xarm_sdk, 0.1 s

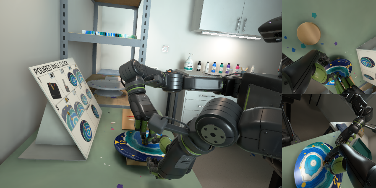R 499 51 905, 0 -1 -100, -44 90 0, 8, tips 15 35 124, 24 58 126, 6 59 125, -10 40 66, -21 39 59. L 495 169 926, 24 -94 -25, -10 -28 95, 35, tips 15 -23 124, 21 -72 125, 4 -74 126, -12 -76 122, -27 -80 110. Base. Camera 589 604 1181, -11 -97 -24, -99 9 9
right.set_servo_cartesian([499.2, 50.6, 904.7, -179.7, -0.3, -154.1])
right.set_gripper_position(74)
right.move_thumb(14.5, 35.3, 124.4)
right.move_index(23.7, 58.2, 125.6)
right.move_middle(6.3, 59.1, 125.0)
right.move_ring(-9.9, 39.8, 66.2)
right.move_little(-21.4, 39.2, 59.4)
left.set_servo_cartesian([495.0, 169.3, 926.1, 104.7, -9.4, 12.2])
left.set_gripper_position(312)
left.move_thumb(15.1, -22.9, 124.0)
left.move_index(20.8, -72.4, 125.1)
left.move_middle(4.1, -73.8, 125.5)
left.move_ring(-12.1, -75.9, 121.7)
left.move_little(-27.3, -79.9, 109.6)
base.move(0.0, 0.0, 0.0)

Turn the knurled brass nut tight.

right.set_servo_cartesian([499.2, 48.8, 900.2, -179.6, -0.2, -180.0])
right.set_gripper_position(77)
right.move_thumb(14.7, 34.8, 124.6)
right.move_ring(-9.9, 39.9, 66.3)
right.move_little(-20.9, 39.2, 58.9)
left.set_servo_cartesian([495.4, 168.2, 926.1, 104.8, -9.4, 12.2])
left.set_gripper_position(310)
left.move_thumb(14.9, -22.8, 124.1)
left.move_index(20.9, -72.3, 125.1)
left.move_middle(4.1, -73.7, 125.9)
left.move_little(-27.3, -80.0, 109.5)
